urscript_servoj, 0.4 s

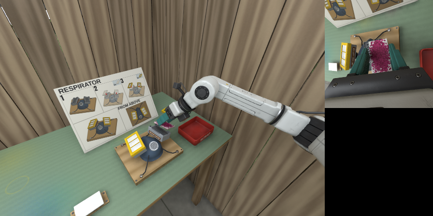R joints 93 68 -83 105 -103 64 17, 796 -222 139, 59 21 -78, -7 -95 -31, 47. Torso joints 409. Base. Camera 500 129 527, 54 -61 -57, -75 -66 0
servoj([1.6218, 1.1794, -1.4535, 1.8305, -1.7895, 1.1124, 0.2979])
rq_move(127)
set_torso([0.409])
set_base([0.000, 0.000, 0.0000])

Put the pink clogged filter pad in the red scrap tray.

servoj([1.7461, 1.2437, -1.4767, 1.8423, -1.9399, 1.1321, 0.3849])
rq_move(137)
set_base([0.000, 0.000, -0.0002])
